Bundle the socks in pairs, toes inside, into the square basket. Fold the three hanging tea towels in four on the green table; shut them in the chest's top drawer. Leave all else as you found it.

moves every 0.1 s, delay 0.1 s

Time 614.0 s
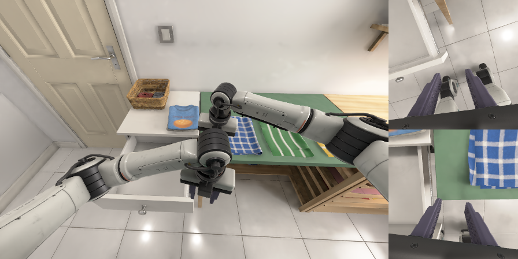C545 R520620347496600506597505478049e585553300 L507620297496600501597505477051e440578295 E500545

B500500472
R501500500 B500500462
B500500454
R501500500 B500500447
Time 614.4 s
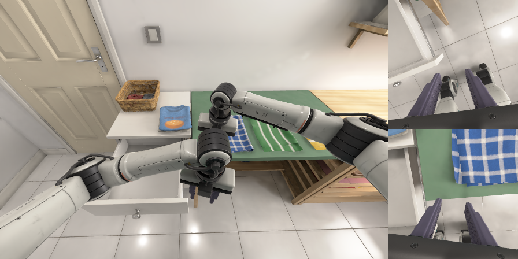C545 R520620347497600506597505478049e586553299 L507620297496600501597505477051e441578295 E500545

L501500500 B500500440
B500500433
B500500428
R501500499 B500500425
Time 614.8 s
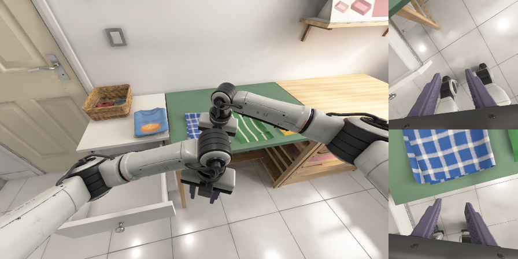C545 R520620347496600506597505478049e587553298 L507620297495600501597505477051e442578296 E500545

B500500424
R500500500 B500500423
B500500423
B500500425
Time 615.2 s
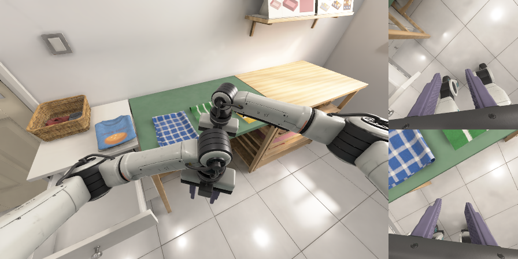C545 R520620347496600506597505478049e587553298 L507620297495600501597505477051e442578296 E500545

B500500428
B500500433
B500500439
B500500445
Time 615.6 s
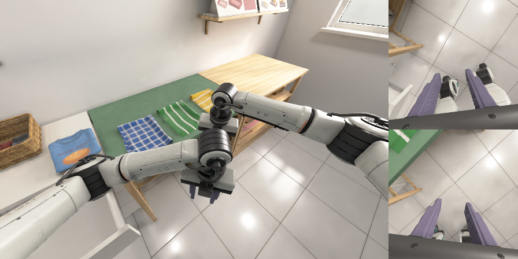C545 R520620347496600506597505478049e586553298 L507620297495600501597505477051e441578296 E500545

B500500453
R499500500 B500500462
B500500471
B500500481
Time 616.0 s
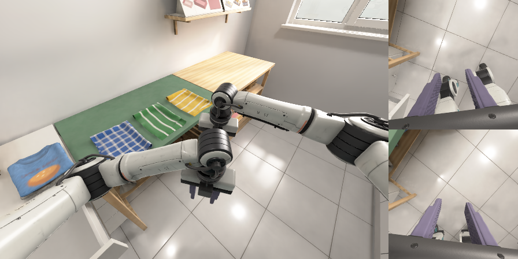C545 R520620347496600506597505478049e585553300 L507620297495600501597505477051e440578295 E500545

L499500500 B500500491
R499500500 B503500498
B511500501
B521500500
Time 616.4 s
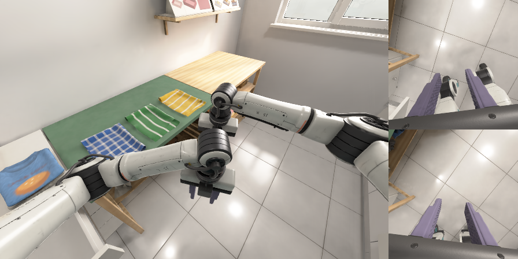C545 R520620347496600507597505478049e584553302 L507620298495600501597505477051e439578296 E500545

B530500500
B539500500
B547500499
B553500499
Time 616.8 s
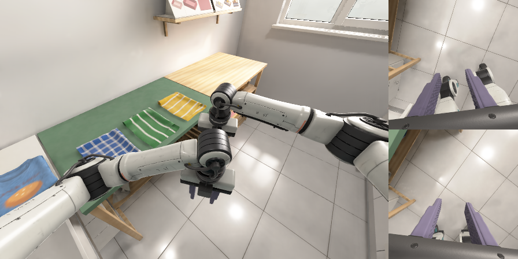C545 R520620347496600507597505478049e584553304 L507620298496600501597505477051e439578298 E500545

B558500500
B562500500
L500500500 B565500500
B567500500
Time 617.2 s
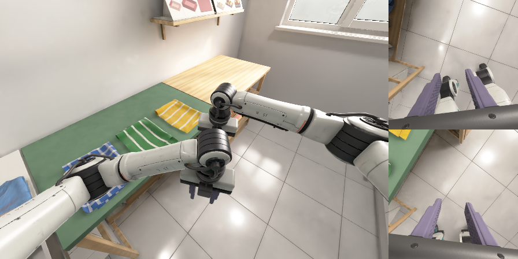C545 R520620347496600507597505478049e584553304 L507620298496600501597505477051e439578298 E500545

B566500499
B564500499
B561500500
B557500500
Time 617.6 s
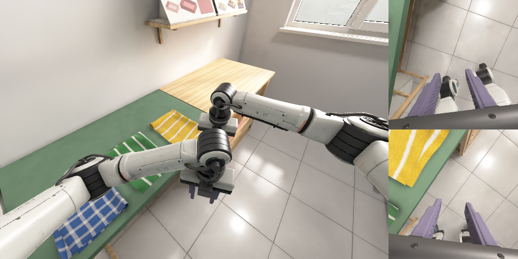C545 R520620347496600506597505478049e584553304 L507620297496600501597505477051e439578298 E500545

B551500500
B544500500
B536500500
B527500500
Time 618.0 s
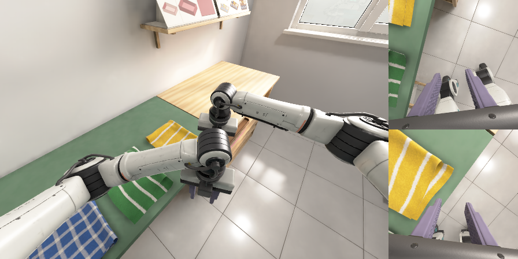C546 R520620347496600506597505478049e584553302 L507620297496600501597505477051e439578296 E500545

B518500500
B508500500
B502500503
B500500509
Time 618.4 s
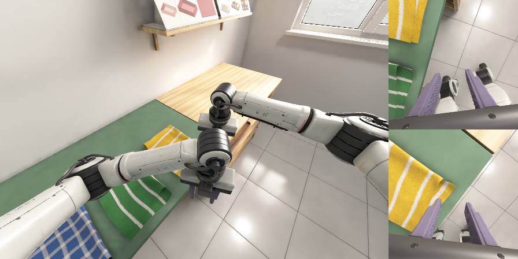C546 R520620347496600506597505478049e584553300 L507620297496600501597505477051e439578294 E500545

B500500518
B500500528
R499500500 L499500500 B500500537
B500500545
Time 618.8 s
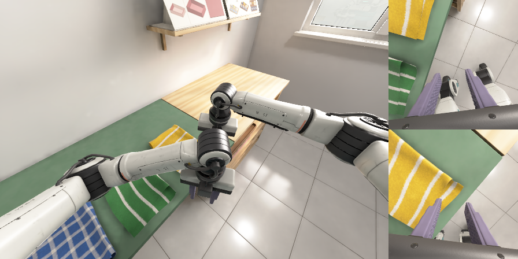C545 R520620347496600506597505478049e583553302 L507620297495600501597505477051e438578293 E500545

R499500501 B500500551
B501500558
B501500564
R499500500 L499500500 B500500569
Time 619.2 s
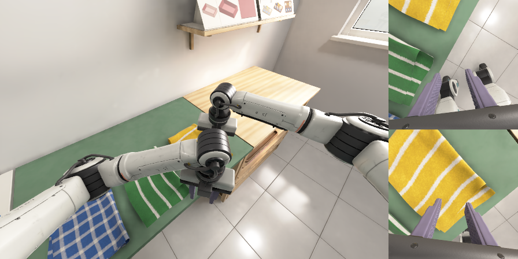C545 R519620347496600506597505478049e581553303 L507620297496600501597505477051e437578293 E500545

L499500500500499500500 B500500573
B500500576
B500500578
B500500579
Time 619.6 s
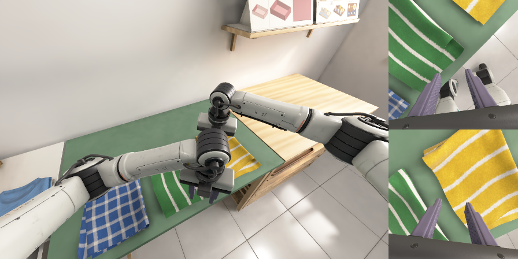C545 R519620347497600506597505478049e581553303 L507620297496600501597504478051e436578292 E500545

B500500579
B500500578
B500500576
B500500574
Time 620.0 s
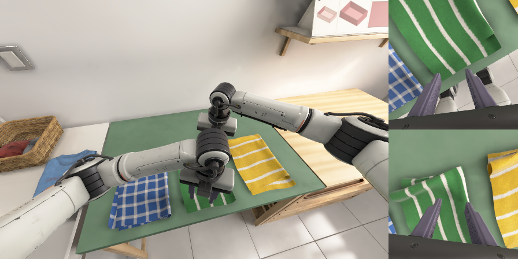C545 R519620347497600506597505478049e581553303 L507620297496600501598504478051e437578292 E500545

B500500570
B500500564
R500500500500500500500 B500500558
B500500552
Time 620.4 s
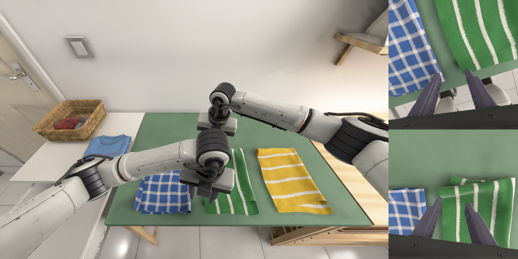C545 R519620347497600506597505478049e582553302 L507620297496600501598504478051e437578293 E500545

B500500545
R501500500 B500500538
L501500500 B500500529
B500500520
